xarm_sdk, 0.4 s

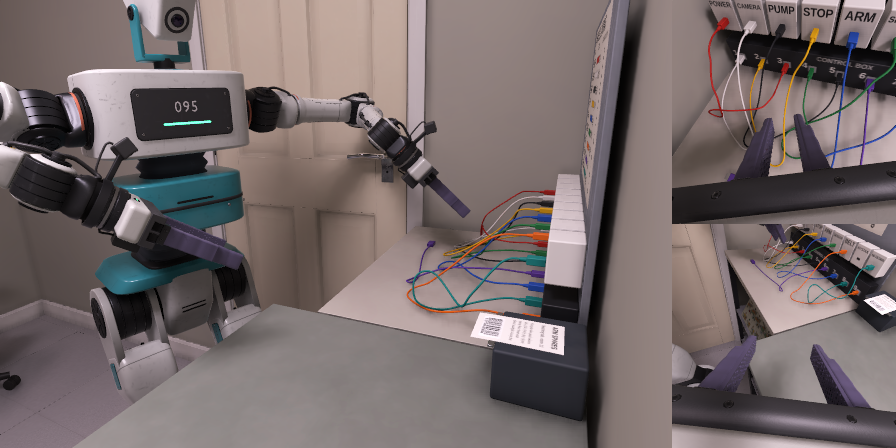R 400 -81 966, 18 82 -54, 98 -21 0, 80. L 465 511 931, 50 51 -71, 72 -70 0, 30. Base. Camera 1013 -391 1193, -71 64 -27, 68 73 -4
right.set_servo_cartesian([400.1, -81.3, 966.2, 179.8, -57.3, 78.0])
right.set_gripper_position(529)
left.set_servo_cartesian([465.1, 511.3, 930.8, 179.7, -45.1, 45.9])
left.set_gripper_position(198)
base.move(0.0, 0.0, 0.0)

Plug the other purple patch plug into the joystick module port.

right.set_servo_cartesian([400.2, -81.3, 966.2, 179.7, -57.3, 78.1])
left.set_servo_cartesian([404.7, 510.6, 899.9, 179.9, -45.1, 63.6])
